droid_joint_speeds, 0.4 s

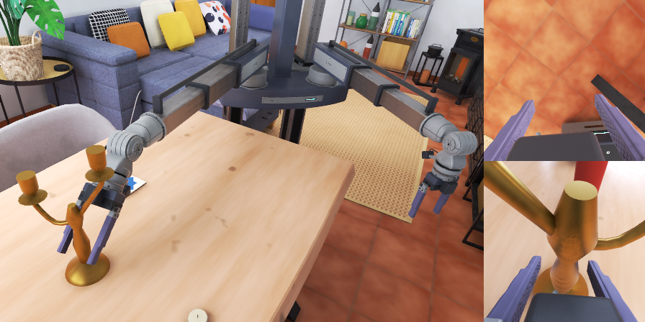R joints 37 205 205 3 -40 -3, 843 -768 824, 63 -44 -64, -58 -82 0, 62. L joints 0 155 187 0 -90 0, 793 170 739, 0 0 -100, 0 -100 0, 80. Torso joints 488. Camera 1369 -617 1380, -79 27 -55, 27 96 8

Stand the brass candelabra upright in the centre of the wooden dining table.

[0.01, -0.071, -0.072, 0.01, 0.00, -0.01, 0.00, 0.00, 0.000, 0.000, 0.00, 0.00, 0.00, 0.00, 0.000]
